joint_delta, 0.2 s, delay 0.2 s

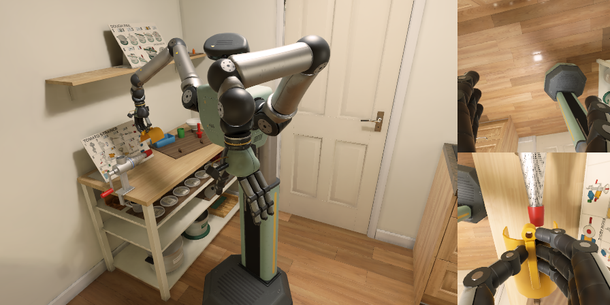R joints 27 139 -69 111 -47 29 157, 150 -667 306, -2 0 -100, 28 -96 0, 5, tips 0 -15 144, 23 10 147, 0 8 146, -23 9 147. L joints -20 141 17 89 -78 48 -159, 496 461 488, 0 0 -100, 0 -100 0, 126, tips 0 76 145, 23 -74 147, 0 -74 147, -23 -74 147. Torso joints 846. Base. Camera 905 865 886, -62 -66 -42, -71 70 -5

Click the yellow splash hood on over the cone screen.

R499494496490502503494495t500537476i500475486m500481490r500478488 L503503505507498499508500 B507546557
